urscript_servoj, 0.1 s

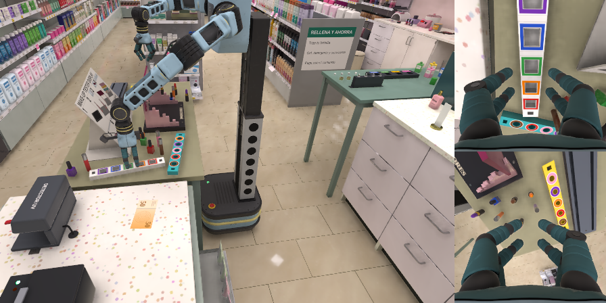R joints 89 52 -96 107 86 -84 77, 464 -206 1152, 2 -1 -100, 93 -36 2, 24, tips 19 -20 131, 19 20 131, -19 20 131, -19 -20 131. L joints 74 51 -118 51 -70 52 -84, 501 480 952, 1 0 -100, 18 -98 0, 54, tips 19 35 131, 19 -35 131, -19 -35 131, -19 35 131. Torso joints 926. Base. Camera 286 1383 1610, -15 -80 -58, -99 17 3
servoj([1.5492, 0.9123, -1.6702, 1.8690, 1.5022, -1.4591, 1.3358]) # right
rq_move(201) # right
set_thumb([0.019, -0.020, 0.131]) # right
set_index([0.019, 0.020, 0.131]) # right
set_middle([-0.019, 0.020, 0.131]) # right
set_ring([-0.019, -0.020, 0.131]) # right
servoj([1.2978, 0.8903, -2.0643, 0.8861, -1.2212, 0.9134, -1.4673]) # left
rq_move(132) # left
set_thumb([0.019, 0.035, 0.131]) # left
set_index([0.019, -0.035, 0.131]) # left
set_middle([-0.019, -0.035, 0.131]) # left
set_ring([-0.019, 0.035, 0.131]) # left
set_torso([0.926])
set_base([0.000, 0.000, 0.0000])

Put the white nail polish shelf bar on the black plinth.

rq_move(200) # right
servoj([1.2869, 0.8813, -2.0616, 0.8731, -1.2156, 0.9096, -1.4725]) # left
rq_move(133) # left
set_index([0.019, -0.035, 0.132]) # left
set_middle([-0.019, -0.035, 0.132]) # left
set_ring([-0.019, 0.035, 0.132]) # left
set_base([0.000, 0.000, -0.0005])
